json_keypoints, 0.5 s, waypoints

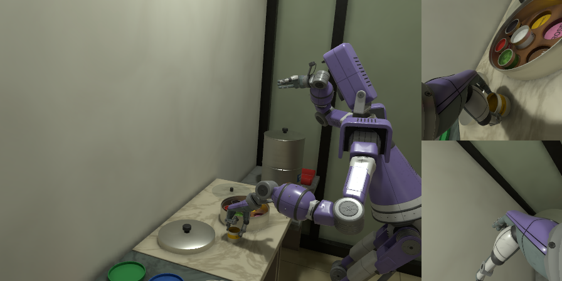R 500 -290 548, 95 25 -17, 23 -97 -12, 96, tips 15 -12 123, 21 106 124, 4 106 125, -13 107 122. L 483 398 40, 12 30 -95, -93 36 0, 29, tips 15 -16 124, 15 -76 126, 6 -44 73, -10 -40 65. Base. Camera 98 1574 744, 37 -89 -27, -92 -39 3
{"right": {"points": [385.9, -319.6, 568.8, 487.2, -234.0, 555.4, 513.6, -346.1, 541.4], "thumb": [15.0, -12.0, 123.1], "index": [21.1, 105.6, 124.2], "middle": [4.0, 106.3, 125.3], "ring": [-12.5, 106.7, 121.6]}, "left": {"points": [468.8, 362.0, 153.6, 460.0, 407.2, 40.2, 505.3, 389.6, 40.1], "thumb": [15.2, -16.3, 124.3], "index": [15.1, -76.0, 125.6], "middle": [6.4, -43.9, 73.1], "ring": [-9.8, -40.3, 65.1]}, "base": [0.0, 0.0, 0.000]}

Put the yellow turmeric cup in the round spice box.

{"right": {"points": [385.8, -319.3, 568.9, 487.4, -234.0, 555.5, 513.4, -346.2, 541.4]}, "left": {"points": [469.4, 352.3, 192.1, 467.3, 395.0, 78.7, 498.7, 383.0, 78.6], "thumb": [16.1, -35.4, 121.3], "index": [17.0, -59.0, 121.9], "middle": [6.4, -44.0, 67.2], "ring": [-9.8, -40.4, 59.3]}, "base": [0.3, -0.4, 0.000]}
